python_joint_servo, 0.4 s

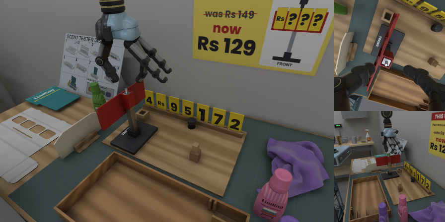R joints -8 15 -13 123 3 43 51, 570 -35 1102, 0 -2 -100, 54 -84 2, 52, tips 0 -39 175, 30 122 159, 0 37 178, -30 120 161. Torso joints 574. Camera 262 -505 1349, 58 58 -57, 68 -73 -5
arm.servo_j([-0.140, 0.256, -0.224, 2.142, 0.054, 0.749, 0.889])
arm.gripper.move(0.052)
arm.move_thumb(0.000, -0.039, 0.175)
arm.move_index(0.030, 0.122, 0.159)
arm.move_middle(0.000, 0.037, 0.178)
arm.move_ring(-0.030, 0.120, 0.161)
torso.move(0.574)

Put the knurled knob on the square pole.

arm.servo_j([-0.040, 0.285, -0.139, 2.052, -0.014, 0.808, 0.353])
arm.gripper.move(0.053)
arm.move_index(0.030, 0.125, 0.157)
arm.move_ring(-0.030, 0.125, 0.158)
